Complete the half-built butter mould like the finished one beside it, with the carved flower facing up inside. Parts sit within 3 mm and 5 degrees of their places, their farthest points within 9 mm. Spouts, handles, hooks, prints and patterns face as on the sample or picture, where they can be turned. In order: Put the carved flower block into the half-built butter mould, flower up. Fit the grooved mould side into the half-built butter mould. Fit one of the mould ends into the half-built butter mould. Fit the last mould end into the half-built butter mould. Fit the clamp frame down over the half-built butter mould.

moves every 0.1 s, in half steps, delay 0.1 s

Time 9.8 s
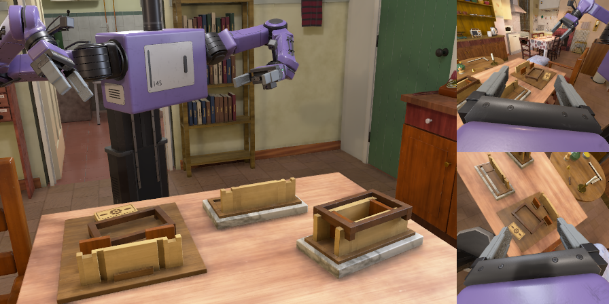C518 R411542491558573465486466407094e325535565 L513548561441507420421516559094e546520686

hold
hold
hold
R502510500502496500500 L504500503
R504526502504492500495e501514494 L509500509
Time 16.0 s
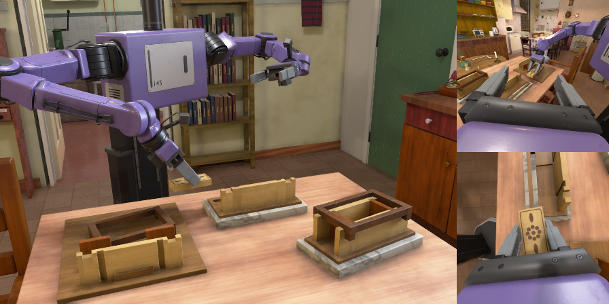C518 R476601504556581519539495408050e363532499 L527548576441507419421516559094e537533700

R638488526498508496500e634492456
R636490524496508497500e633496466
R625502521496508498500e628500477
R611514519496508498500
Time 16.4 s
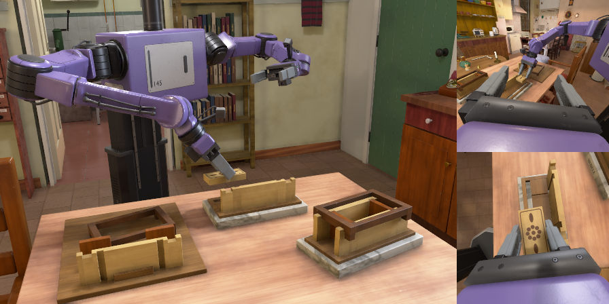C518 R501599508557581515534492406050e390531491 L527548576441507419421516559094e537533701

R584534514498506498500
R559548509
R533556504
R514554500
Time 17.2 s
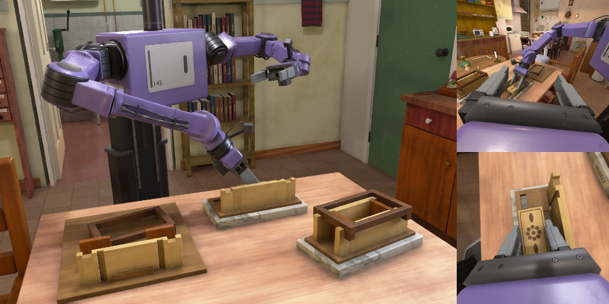C518 R513611510558580512532491406050e404536491 L527548576441507419421516559094e537533701

hold
hold
R502504496
R501508492
R501512492
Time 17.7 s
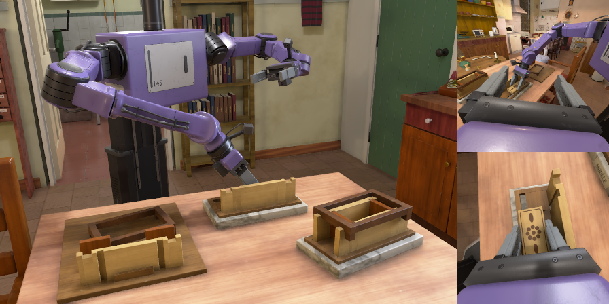C518 R514612510558580512532491406050e405537491 L527548576441507419421516559094e537533701

R501514494500502500500
R502514496
R502514498500500500510
R500508500500500500506
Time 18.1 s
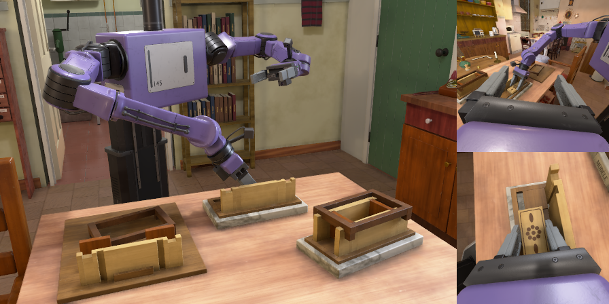C518 R514614509558580512531491405050e405537491 L527548576441507419421516559094e537533701

hold
R500504498
R500500498
R500488500
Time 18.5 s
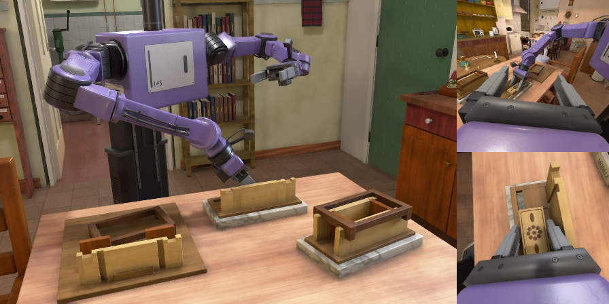C518 R514615509558580512531491405056e405538491 L527548576441507419421516559094e537533701

R497474506
R490474531
R481480559
R472492584
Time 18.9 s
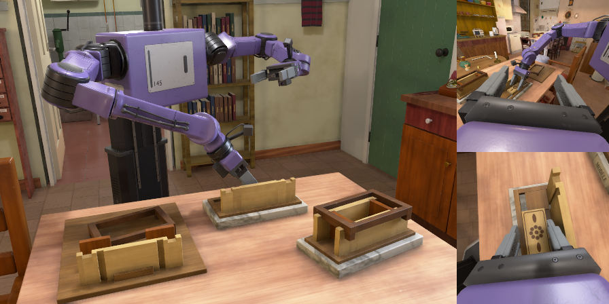C518 R513612513558580512531491405056e404536491 L527548576441507419421516559094e537533701

R468500590
R476516571
R487528540
R497528508
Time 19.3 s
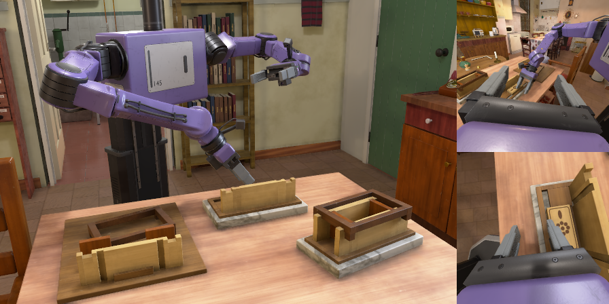C518 R508613525558580512531491405056e404537491 L527548576441507419421516559094e537533700

R504522485
R507510477
R507504477
R506500481
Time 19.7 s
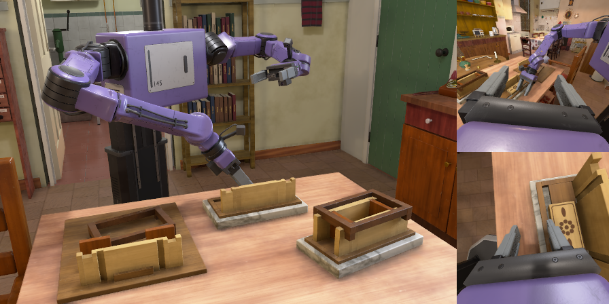C518 R509616522558580512531491405056e405538491 L527548576441507419421516559094e537533701

R504500485
hold
hold
hold
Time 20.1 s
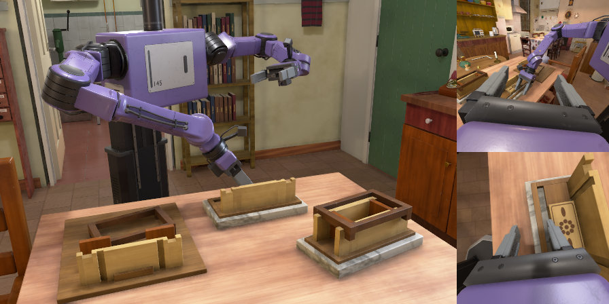C518 R510616521558580512531491405056e405538491 L527548576441507419421516559094e537533701

R500500500
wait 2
R498488504
R497472508
R497444508
R496424500e477470497
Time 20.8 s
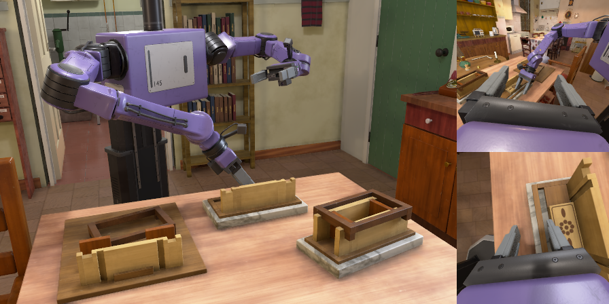C518 R510614521558580512531491405056e404537491 L527548576441507419421516559094e537533701

R486418484
R471424461500500500497
R450442432502500500500
R433456409504500498500
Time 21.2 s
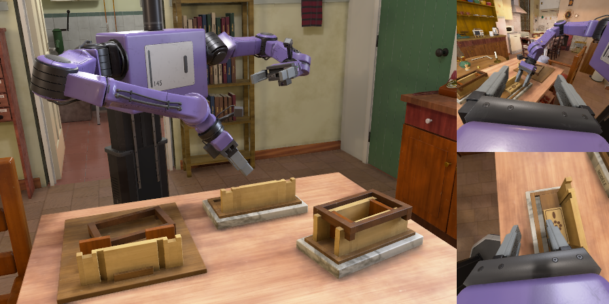C518 R507601518558580512531491405053e399532490 L527548576441507419421516559094e537533701

R421474395506500497500
R416484387506500497496
R414492385506500497500
R414494383504500498500
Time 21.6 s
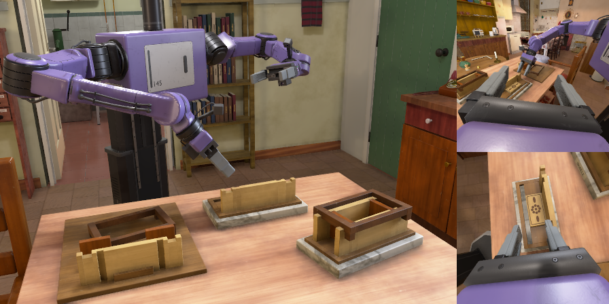C518 R492596498560579514531494405049e378530493 L527548576441507419421516559094e537533701

R414496383503500496500
R414496383504500498495
R414496383504500498500
R414496383504500498500
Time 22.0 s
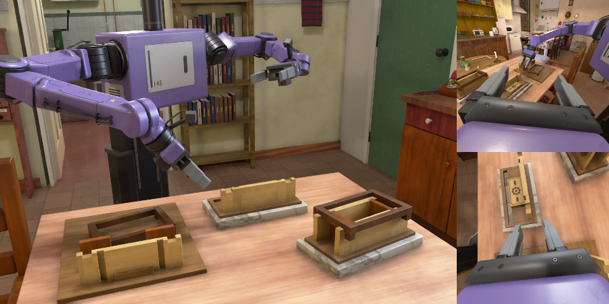C518 R480595481561578516530495405044e369531496 L527548576441507419421516559094e537533701

R414496383504500498500
R414496383504500498496
R414496383503500496500
R412496384503500496500
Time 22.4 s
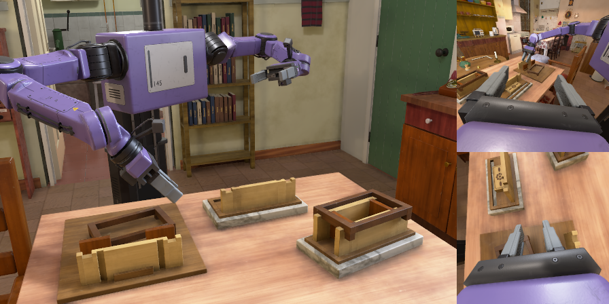C518 R464594460563576518530497405040e364532499 L527548576441507419421516559094e537533701

R414496383504500498500
R416498385504500498496
R425502392504500498500
R436510405
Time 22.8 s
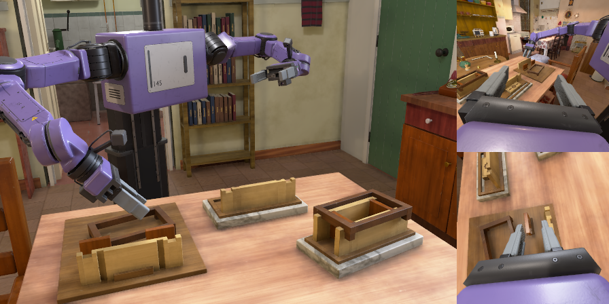C518 R449594441564574520530499405036e368532497 L527548576441507419421516559094e537533701

R462522432502500498500
R485532459
R502530482
R507522493
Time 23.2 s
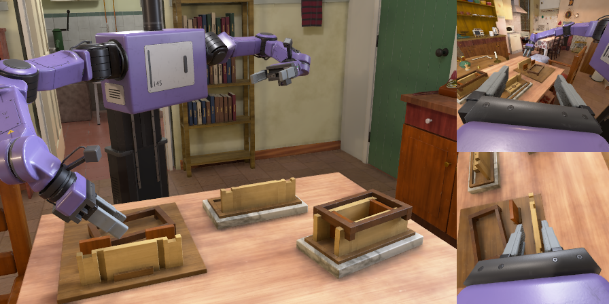C518 R445598432565573521531500405036e376534494 L527548576441507419421516559094e537533701

hold
hold
hold
hold
R504508503
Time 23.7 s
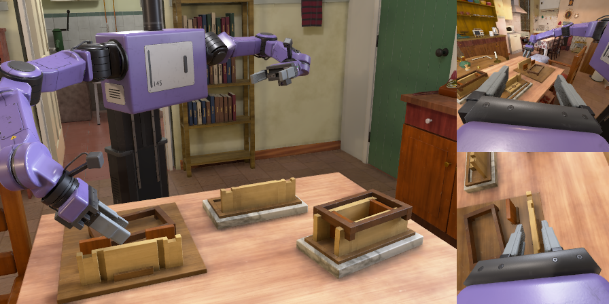C518 R446600431565573521530500405036e377535493 L527548576441507419421516559094e537533701

R509518505
R517532508
R521542508
R521542508
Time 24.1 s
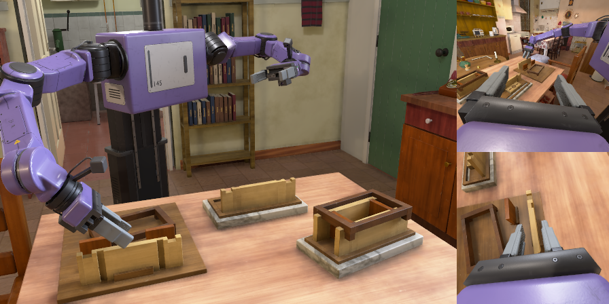C518 R447603432565573521530500405036e378536493 L527548576441507419421516559094e537533701

R515536504
R508522503
hold
hold
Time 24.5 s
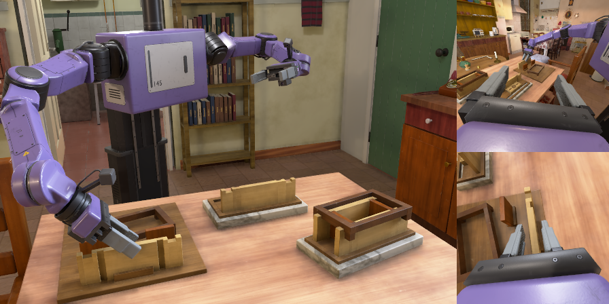C518 R450608433565573521530500405036e381538493 L527548576441507419421516559094e537533701

R500500500500500502464
hold
hold
hold
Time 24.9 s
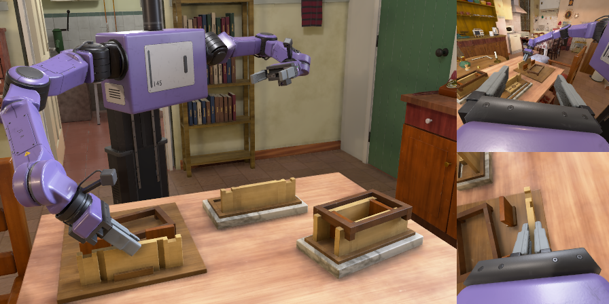C518 R450608433565573521531500405013e381538493 L527548576441507419421516559094e537533701

R500498500
R500486500
R500472500
R500460500
R500458502
